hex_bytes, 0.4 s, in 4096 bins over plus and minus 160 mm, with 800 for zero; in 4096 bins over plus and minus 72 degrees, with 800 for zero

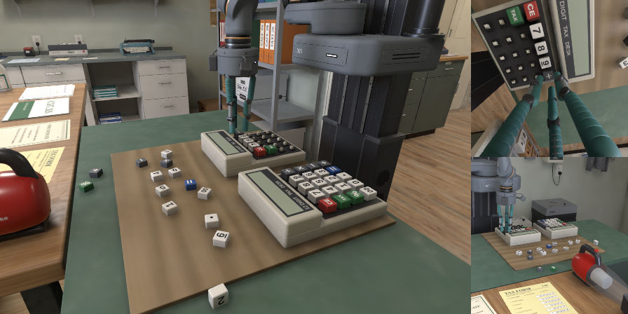R 5 258 741, 0 100 -1, -60 -1 -80, 28. Camera 328, 0 43 90, 100 0 0

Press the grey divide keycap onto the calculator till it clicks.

81E812809800800800FFF
